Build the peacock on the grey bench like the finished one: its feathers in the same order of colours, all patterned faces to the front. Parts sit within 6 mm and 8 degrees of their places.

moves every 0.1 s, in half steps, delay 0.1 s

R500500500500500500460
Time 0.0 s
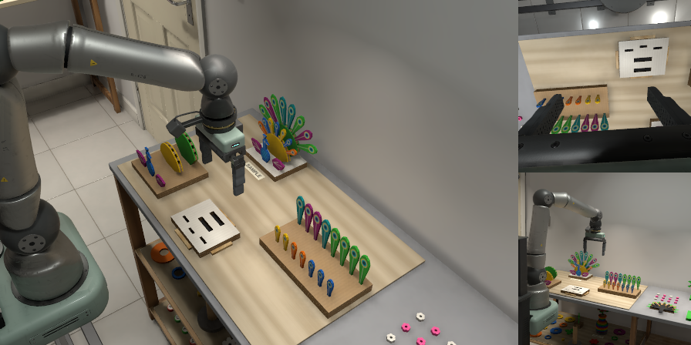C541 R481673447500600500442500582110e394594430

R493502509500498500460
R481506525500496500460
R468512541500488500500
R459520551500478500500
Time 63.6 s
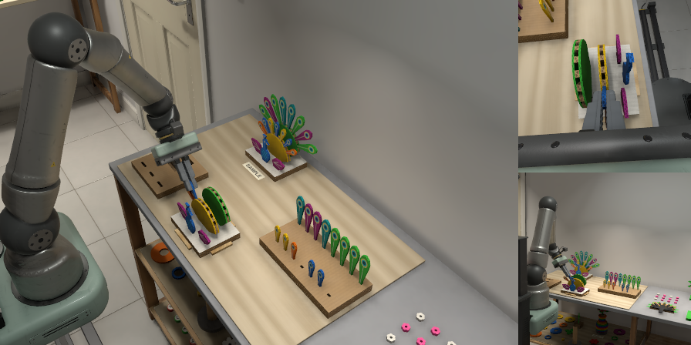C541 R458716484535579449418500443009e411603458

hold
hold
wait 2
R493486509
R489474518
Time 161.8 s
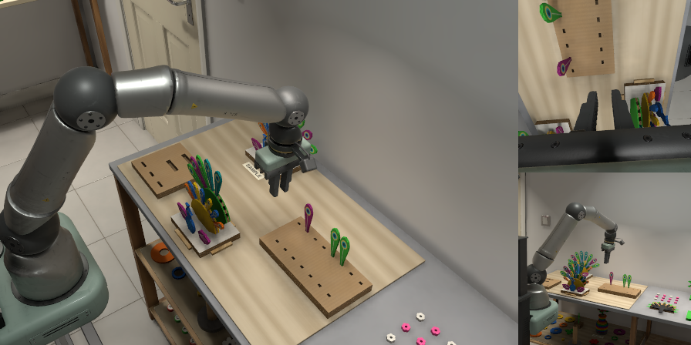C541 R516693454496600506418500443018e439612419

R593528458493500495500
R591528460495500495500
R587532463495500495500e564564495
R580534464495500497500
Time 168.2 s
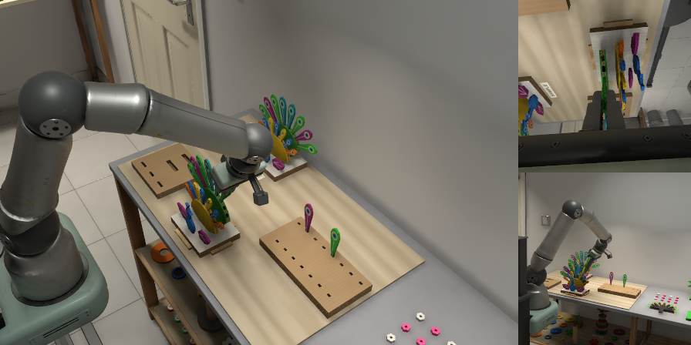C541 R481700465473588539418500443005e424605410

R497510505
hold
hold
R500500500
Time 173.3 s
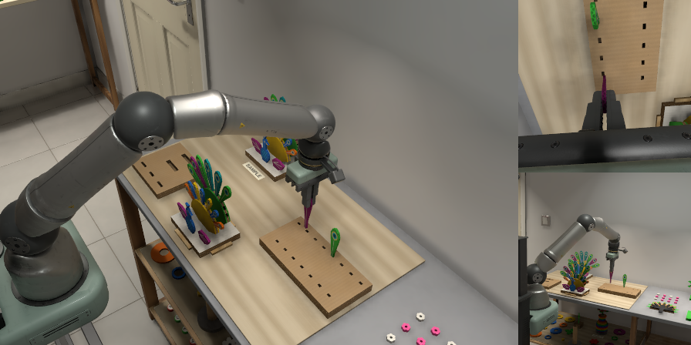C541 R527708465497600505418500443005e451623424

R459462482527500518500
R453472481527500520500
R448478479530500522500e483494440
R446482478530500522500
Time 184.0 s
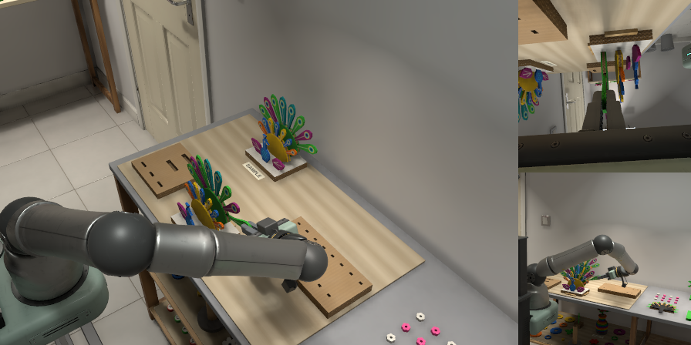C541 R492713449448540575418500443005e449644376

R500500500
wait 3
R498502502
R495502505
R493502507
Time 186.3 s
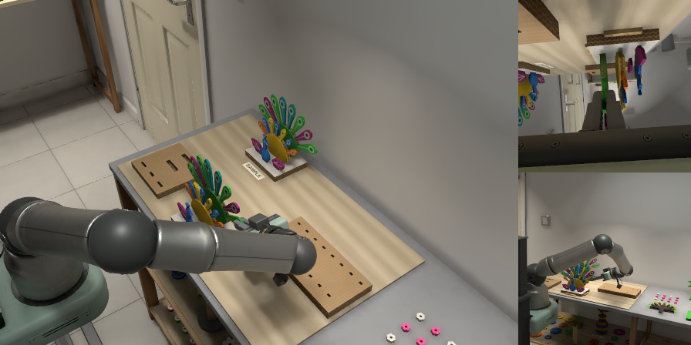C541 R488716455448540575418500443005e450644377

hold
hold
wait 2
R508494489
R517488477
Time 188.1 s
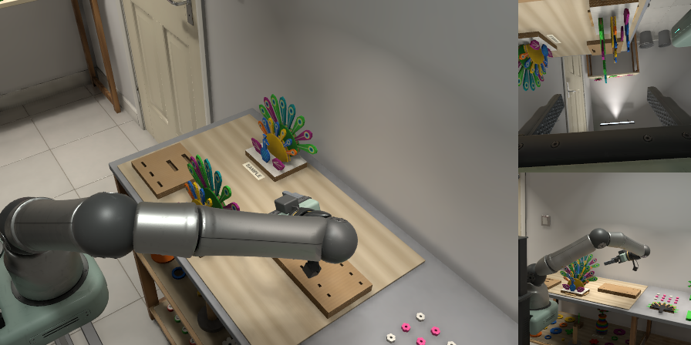C541 R501683436448541575418500443110e445636378

hold
hold
hold
hold
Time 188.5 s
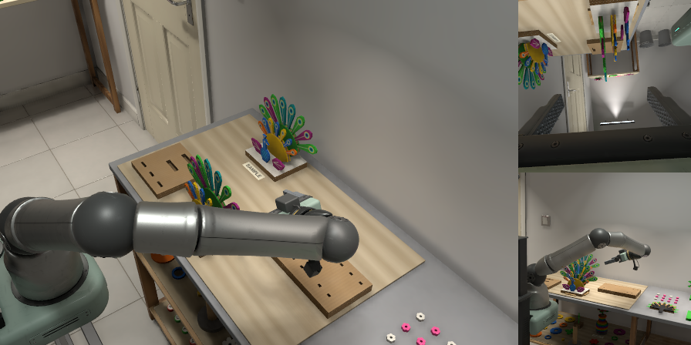C541 R501683436448541575418500443110e445636378

hold
hold
hold
hold
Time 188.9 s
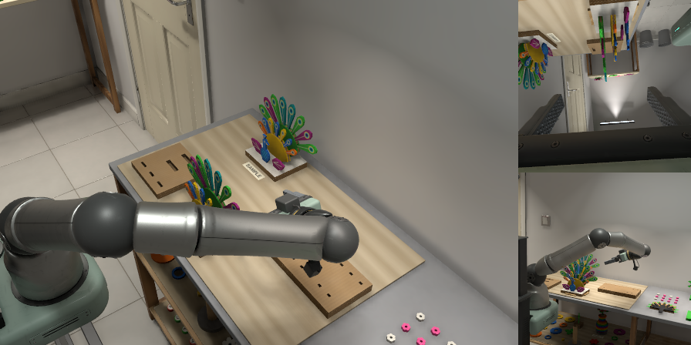C541 R501683436448541575418500443110e445636378

done
